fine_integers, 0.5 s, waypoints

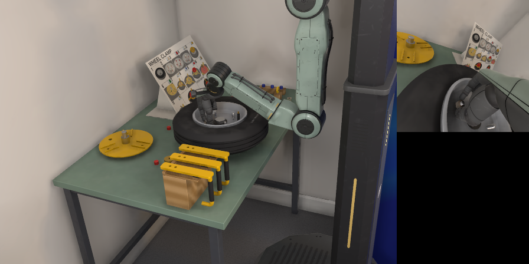R 481 -52 849, 0 0 -100, 73 -68 0, 10, tips 17 36 149, 23 78 150, 8 54 84, -14 51 74. Base. Camera -289 1327 1647, 45 -76 -47, -88 -47 -8
48109,-5177,84901,28805,12469,-35,1040,1744,3638,14872,2278,7771,14990,830,5406,8363,-1416,5091,7431,0,0,0

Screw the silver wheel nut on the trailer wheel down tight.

48116,-5188,84915,28806,12464,-33,0,1138,5324,14775,3124,6131,14785,828,5400,8366,-1414,5088,7353,0,0,-1
